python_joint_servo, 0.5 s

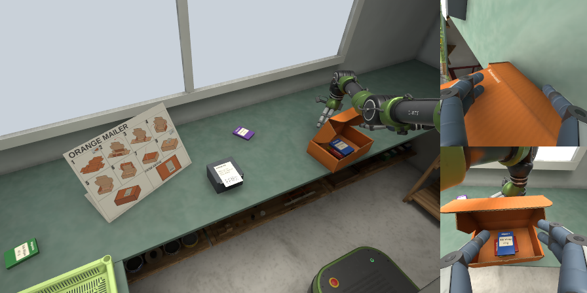R joints -28 -24 139 20 -55 86, 451 -49 1026, 86 2 -52, 8 -99 9, 79, tips 0 -49 146, 12 47 147, -12 48 146. L joints -26 49 36 -2 -84 147, 619 19 894, -31 57 -76, 40 -64 -65, 98, tips 0 58 145, 12 -57 147, -12 -57 146. Torso joints 656. Base. Camera -58 877 1685, 66 -31 -68, -43 -90 0
right.servo_j([-0.496, -0.422, 2.422, 0.354, -0.955, 1.504])
right.gripper.move(0.079)
right.move_thumb(0.000, -0.049, 0.146)
right.move_index(0.012, 0.047, 0.147)
right.move_middle(-0.012, 0.048, 0.146)
left.servo_j([-0.454, 0.851, 0.629, -0.028, -1.474, 2.561])
left.gripper.move(0.098)
left.move_thumb(0.000, 0.058, 0.145)
left.move_index(0.012, -0.057, 0.147)
left.move_middle(-0.012, -0.057, 0.146)
torso.move(0.656)
base.move(0.000, 0.000, 0.000)

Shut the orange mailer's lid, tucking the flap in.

right.servo_j([-0.335, -0.312, 2.403, 0.586, -1.033, 1.191])
right.move_middle(-0.012, 0.048, 0.147)
left.servo_j([-0.454, 0.852, 0.627, -0.028, -1.472, 2.561])
left.gripper.move(0.099)
left.move_index(0.012, -0.058, 0.147)
left.move_middle(-0.012, -0.058, 0.147)
